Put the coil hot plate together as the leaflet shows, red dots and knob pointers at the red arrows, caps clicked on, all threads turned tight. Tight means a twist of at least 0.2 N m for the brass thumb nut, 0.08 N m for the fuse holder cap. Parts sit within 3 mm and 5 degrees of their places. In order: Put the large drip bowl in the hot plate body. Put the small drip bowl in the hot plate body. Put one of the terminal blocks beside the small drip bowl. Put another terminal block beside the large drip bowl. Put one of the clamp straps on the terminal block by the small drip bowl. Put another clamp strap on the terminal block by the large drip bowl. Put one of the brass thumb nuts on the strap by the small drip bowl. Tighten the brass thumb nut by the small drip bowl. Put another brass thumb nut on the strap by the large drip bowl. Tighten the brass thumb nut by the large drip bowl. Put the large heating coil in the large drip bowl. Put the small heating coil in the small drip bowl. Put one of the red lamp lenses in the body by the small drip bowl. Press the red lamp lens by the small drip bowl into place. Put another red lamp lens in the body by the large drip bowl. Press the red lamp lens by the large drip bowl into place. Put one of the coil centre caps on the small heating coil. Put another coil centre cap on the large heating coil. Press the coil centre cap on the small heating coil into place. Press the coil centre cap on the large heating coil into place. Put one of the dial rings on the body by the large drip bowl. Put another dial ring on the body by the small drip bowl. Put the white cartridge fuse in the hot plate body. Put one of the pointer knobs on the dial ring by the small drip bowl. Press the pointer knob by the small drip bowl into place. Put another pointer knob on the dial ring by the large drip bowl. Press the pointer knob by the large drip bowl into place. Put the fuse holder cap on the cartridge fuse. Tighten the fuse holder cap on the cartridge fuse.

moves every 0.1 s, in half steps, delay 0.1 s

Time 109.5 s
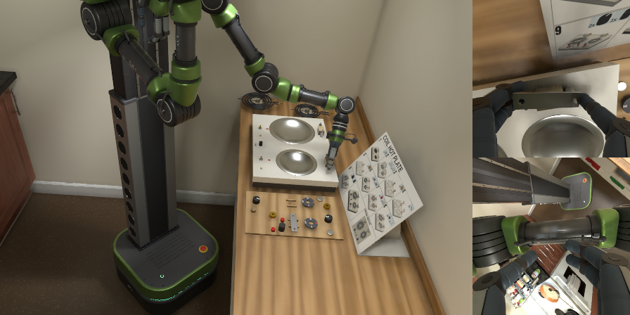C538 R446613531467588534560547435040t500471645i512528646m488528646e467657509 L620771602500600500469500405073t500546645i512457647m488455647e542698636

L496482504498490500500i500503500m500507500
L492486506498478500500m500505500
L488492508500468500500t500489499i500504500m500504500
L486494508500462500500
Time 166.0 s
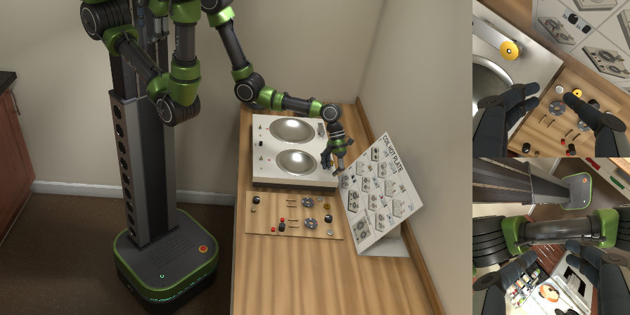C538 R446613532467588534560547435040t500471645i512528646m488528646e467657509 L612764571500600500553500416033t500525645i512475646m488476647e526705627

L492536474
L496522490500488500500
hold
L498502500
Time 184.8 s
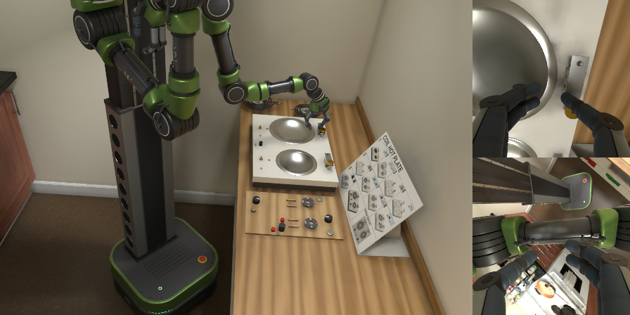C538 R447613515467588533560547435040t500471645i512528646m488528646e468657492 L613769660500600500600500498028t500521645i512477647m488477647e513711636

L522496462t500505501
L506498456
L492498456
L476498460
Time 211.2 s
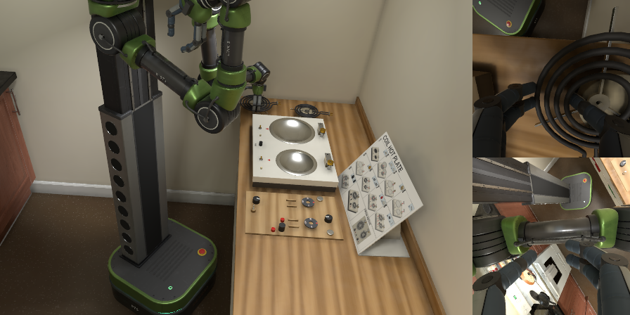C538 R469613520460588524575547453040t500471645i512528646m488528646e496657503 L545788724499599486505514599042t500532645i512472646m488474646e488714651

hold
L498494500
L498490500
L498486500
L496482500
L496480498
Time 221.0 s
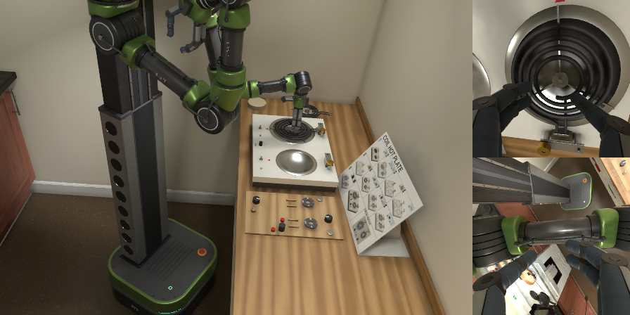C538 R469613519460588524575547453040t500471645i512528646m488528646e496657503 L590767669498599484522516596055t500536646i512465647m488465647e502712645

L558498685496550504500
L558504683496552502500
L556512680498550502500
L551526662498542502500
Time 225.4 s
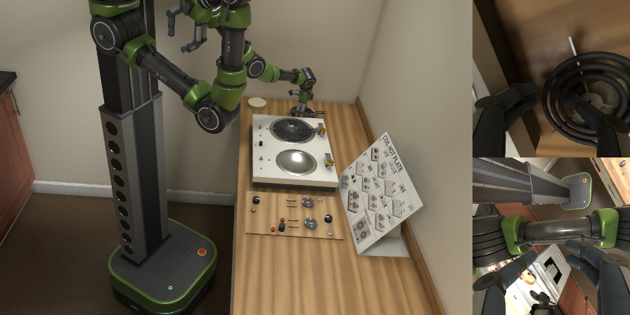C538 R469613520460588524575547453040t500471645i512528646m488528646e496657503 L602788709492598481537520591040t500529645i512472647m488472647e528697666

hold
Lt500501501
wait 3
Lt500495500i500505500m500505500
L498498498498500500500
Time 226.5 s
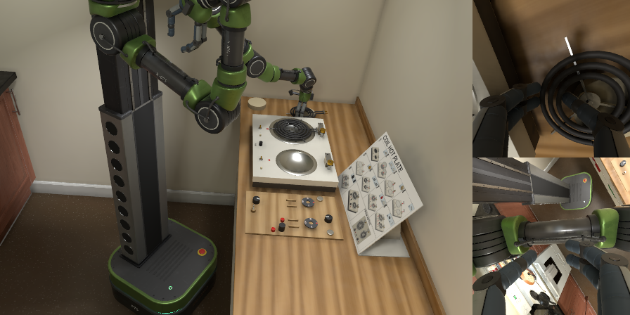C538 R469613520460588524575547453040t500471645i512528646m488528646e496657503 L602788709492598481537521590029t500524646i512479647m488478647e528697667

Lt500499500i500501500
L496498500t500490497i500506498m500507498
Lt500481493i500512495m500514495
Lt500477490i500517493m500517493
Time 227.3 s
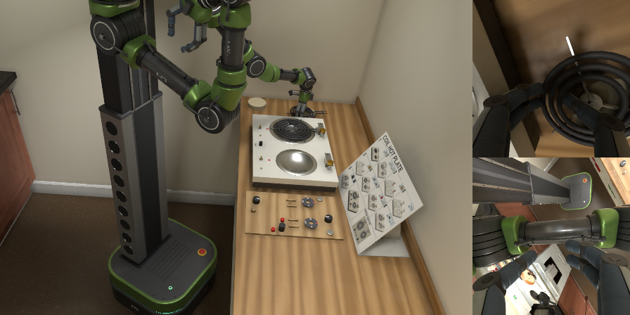C538 R469613520460588524575547453040t500471645i512528646m488528646e496657503 L602788709492598480537521590024t500522644i512481646m488481646e528697667

L498490500
L498486500
L496484500
L496480500
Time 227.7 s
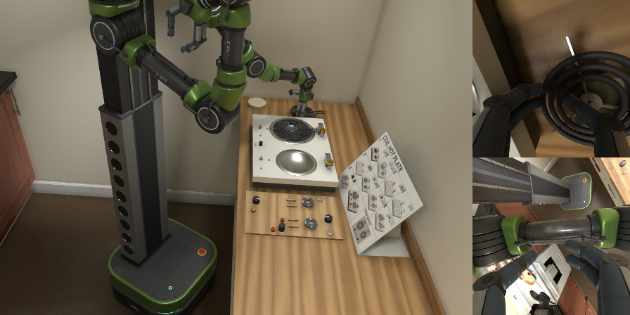C538 R469613520460588524575547453040t500471645i512528646m488528646e496657503 L602787709492598480537521590024t500522644i512481646m488481646e528697667

L496480498
R494500498 L498482498
hold
hold
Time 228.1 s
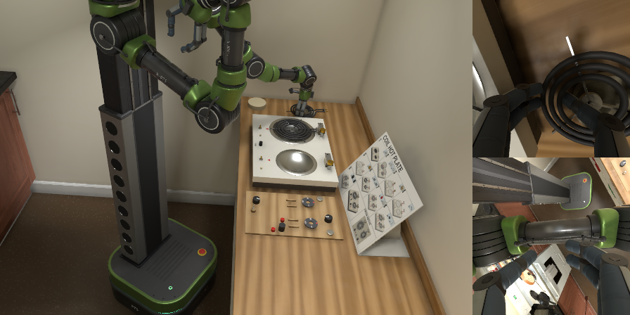C538 R469613520460588524575547453040t500471645i512528646m488528646e495657503 L602785709492598480537521590024t500522644i512481646m488481646e527698666

hold
L498494500
L496480500
L496460498502500498500
L494434488
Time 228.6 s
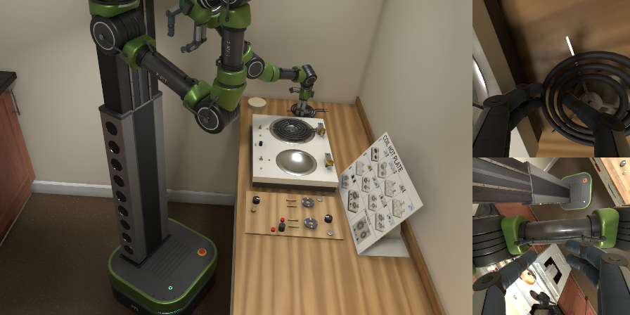C538 R469613520460588524575547453040t500471645i512528646m488528646e495657503 L602783709492598480537521590024t500522644i512481646m488481646e526699666

L490414472
L483404444
L475404416
L467418390
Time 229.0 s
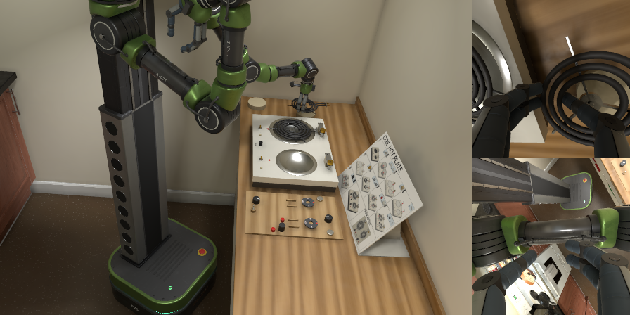C538 R469613520460588524575547453040t500471645i512528646m488528646e495657503 L601771704493598481537520591024t500522644i512481646m488481646e519704660

L463434374
L461454364498498500500
L461470358
L461482356
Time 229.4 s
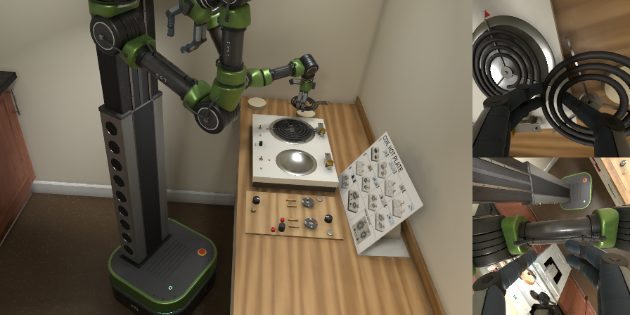C538 R469613519460588524575547453040t500471645i512528646m488528646e495657503 L596761685493598481537520591024t500522644i512481646m488481646e510709651

L459490354498498500500
L459494354
L459498354498500498500
L459498354
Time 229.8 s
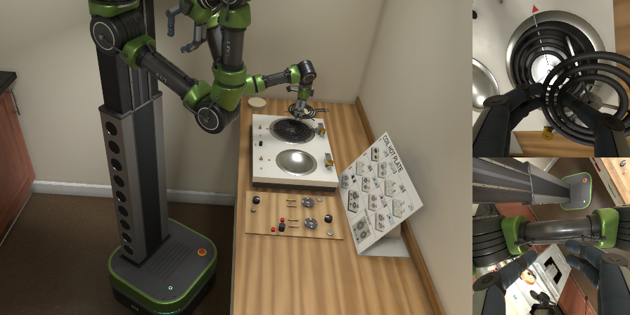C538 R469613520460588524575547453040t500471645i512528646m488528646e496657503 L591760665493598480536521591024t500522644i512481646m488481646e503712645

L459498356498502498500
L461498356
L461498356498504500500
L461498356498506500500
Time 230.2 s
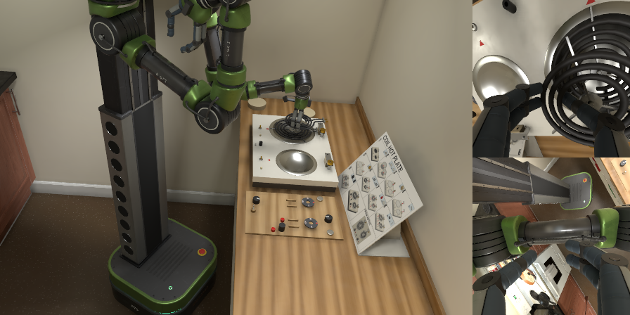C538 R469613519460588524575547453040t500471645i512528646m488528646e496657503 L584760639494598480537521591024t500522644i512481646m488481646e495714640

L459500356498510500500
L461504356496512498500
L461508358498514498500
L463518366498516500500
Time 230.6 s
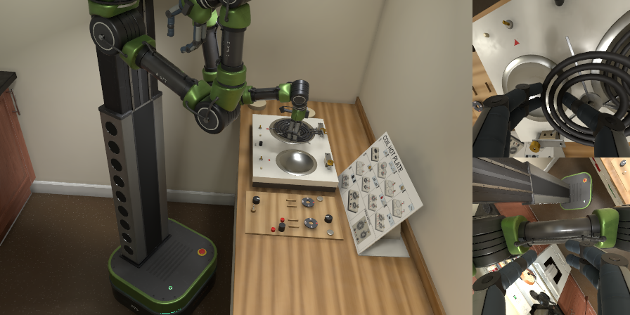C538 R469613519460588524575547453040t500471645i512528646m488528646e496657503 L579760619493598479541522589024t500522644i512481646m488481646e493714637

L465528380498516500500
L473540404498514500500
L479550430
L488548460
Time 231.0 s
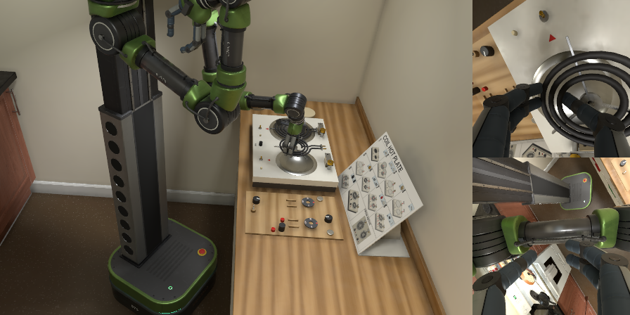C538 R469613519460588524575547453040t500471645i512528646m488528646e496657503 L574764599492597479548522585024t500522644i512481646m488481646e493714634

L492542480
L496526494500502500500
hold
L498504500
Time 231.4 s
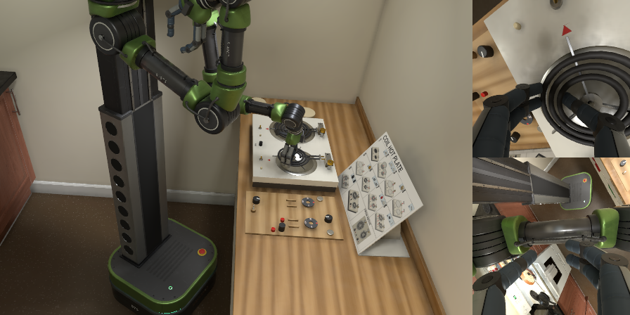C538 R469613519460588524575547453040t500471645i512528646m488528646e496657503 L572772594491597479550523584024t500522644i512481646m488481646e493714633

L498500500500500498500
hold
hold
hold
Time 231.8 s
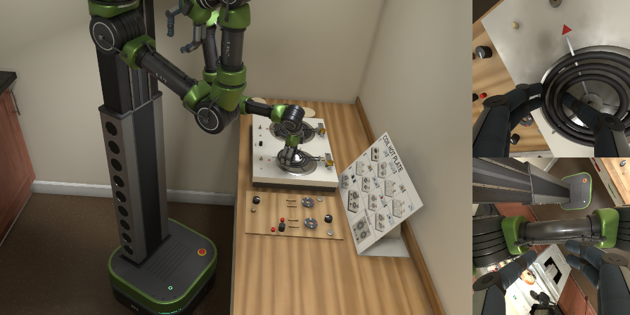C538 R469613519460588524575547453040t500471645i512528646m488528646e496657503 L572773593491597479550523584024t500522644i512481646m488481646e493714633

L500500502
L502506504498502500500
L502510504
L500512504
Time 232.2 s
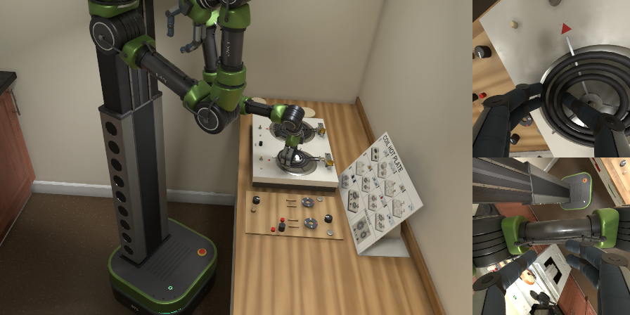C538 R469613519460588524575547453040t500471645i512528646m488528646e496657503 L572773594491597478550523583024t500522644i512481646m488481646e493714633

L500508502
L498506502
hold
hold
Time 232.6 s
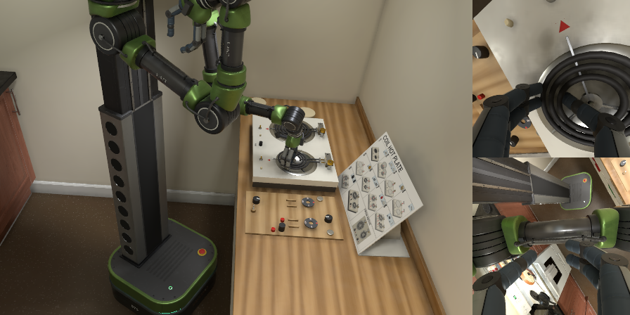C538 R469613519460588524575547453040t500471645i512528646m488528646e496657503 L573775594490597478551524583024t500522644i512481646m488481646e493714633

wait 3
L500498502
L502498502
L504498500
L506498500
L506498500
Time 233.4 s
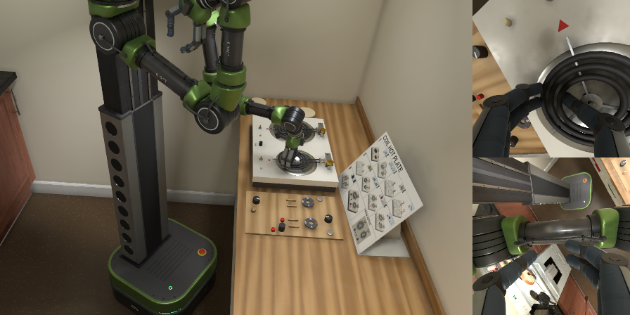C538 R469613519460588524575547453040t500471645i512528646m488528646e496657503 L573775594490597478551524583024t500522644i512481646m488481646e494713633

L508498502
L510496500
L512496500
L512496500
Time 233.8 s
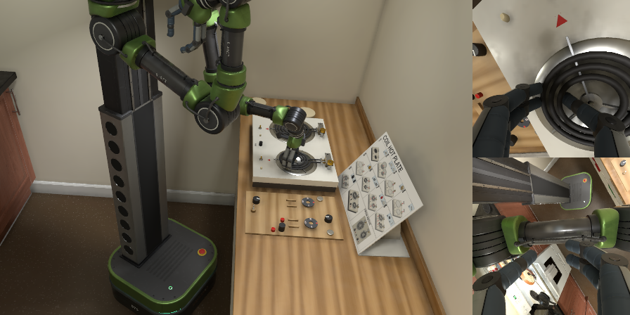C538 R469613519460588524575547453040t500471645i512528646m488528646e496657503 L575776594490597478551524583024t500522644i512481646m488481646e495713633

L510498502
L508498502
L506498500
hold
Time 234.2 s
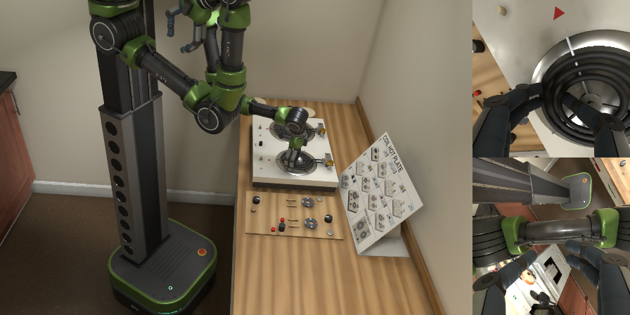C538 R469613519460588524575547453040t500471645i512528646m488528646e496657503 L577776594490597478551524583024t500522644i512481646m488481646e496713632

hold
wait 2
L498498502500500500500t500490497i500509497m500509497
Lt500501500i500501500m500501500
Lt500501500i500499500m500499500
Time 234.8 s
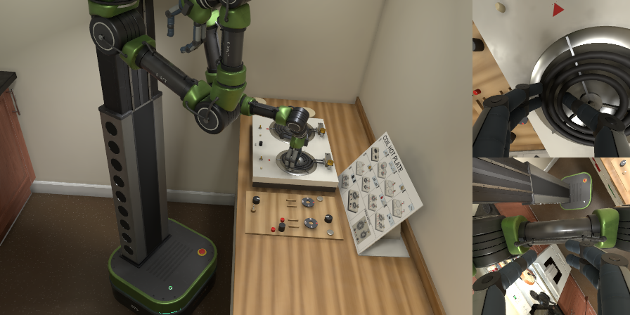C538 R469613519460588524575547453040t500471645i512528646m488528646e496657503 L577776594490597478551524583026t500524645i512481646m488480646e497713632

Lt500502500i500497500m500497500
L498498500t500502500i500496500m500496500
Lt500503500
hold
hold
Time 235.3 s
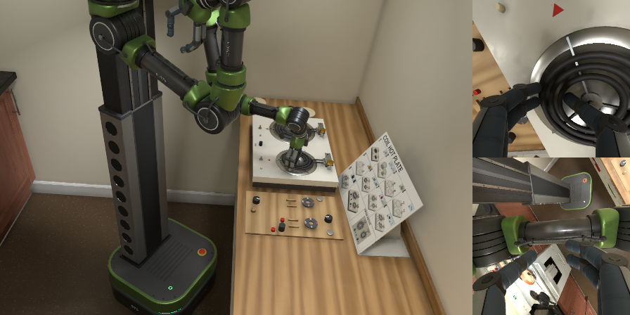C538 R469613519460588524575547453040t500471645i512528646m488528646e496657503 L577776594490597478551524583034t500527645i512477646m488476647e497713632

hold
hold
L498498502
L498494500
L498488500t500501499
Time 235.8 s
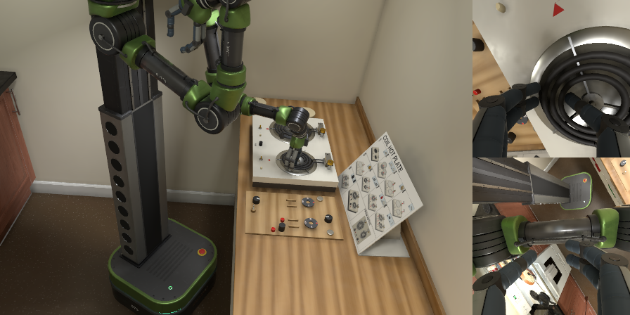C538 R469613519460588524575547453040t500471645i512528646m488528646e496657503 L577776594490597478551524583035t500528645i512476646m488476647e497713632

L498484500t500500499
L492474498t500499500
L482462496502498500500
L458460490510492496500
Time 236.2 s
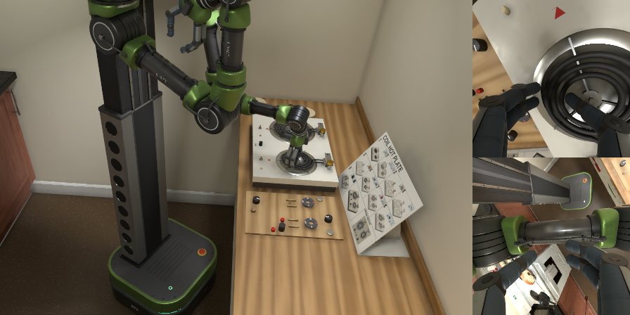C538 R469613519460588524575547453040t500471645i512528646m488528646e496657503 L576772593490597478550524583035t500528645i512476646m488476647e496713632

L426472483520482492500i500498500m500498500
L404488477526476490500i500497500m500497500
L400498475526476490500
L414502479522480494500t500501501i500498500
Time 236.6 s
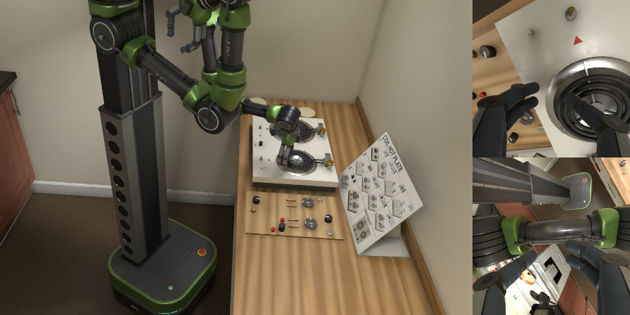C538 R469613519460588524575547453040t500471645i512528646m488528646e496657503 L564769590497599489542511590037t500527645i512474646m488474647e490714633

L434502485516488496500
L458502492
L476502496
hold
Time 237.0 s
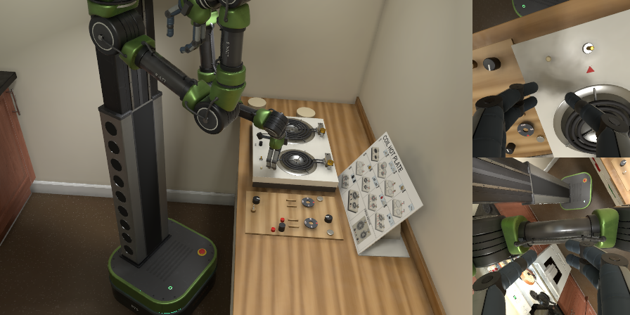C538 R469613519460588524575547453040t500471645i512528646m488528646e496657503 L556769588500600496537504593038t500528646i512473647m488473647e487714634

hold
hold
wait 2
B503494500
B509485500
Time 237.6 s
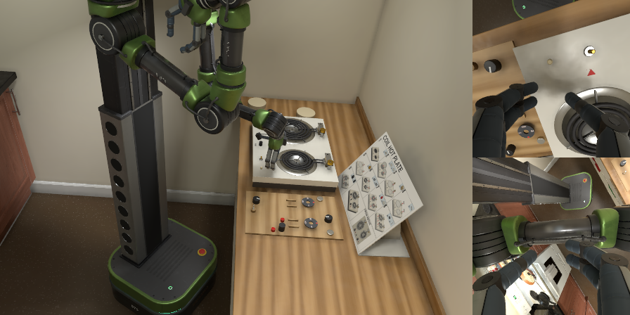C538 R469613519460588524575547453040t500471645i512528646m488528646e495657502 L555769588499600496537504593039t500528646i512473647m488473647e487714633

B516473500
B522464500
B527455500
B530448500
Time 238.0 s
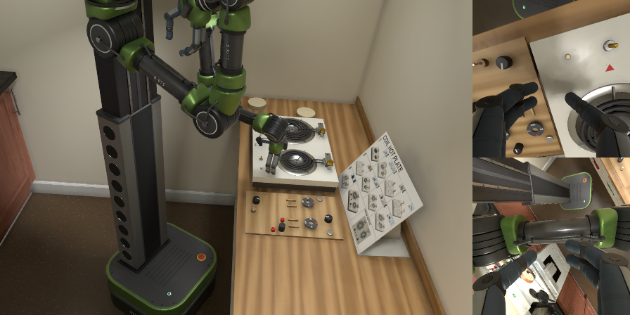C538 R469613510460588523575547453040t500471645i512528646m488528646e495657491 L555770578499600495537505593039t500528646i512473647m488473647e487714622

L498498498 B533444500
B534443500
B533444500
B531446501
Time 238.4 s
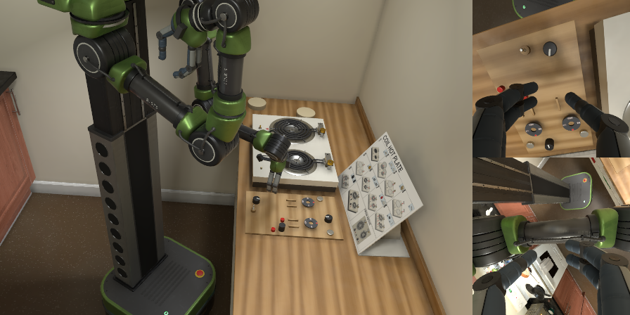C538 R468613477460588524575547453040t500471645i512528646m488528646e494657458 L555769546499600496537504593039t500528646i512473647m488473647e486714589

B529451501
B525458500
B519467499
B513477500
